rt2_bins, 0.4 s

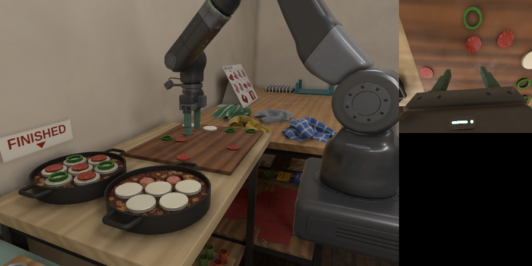R 536 -170 71, 0 1 -100, 10 -100 -1, 71. Base. Camera 140 616 320, 41 -87 -29, -91 -42 -1

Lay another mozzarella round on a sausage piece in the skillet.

0 135 55 128 128 127 120 91 128 128 128
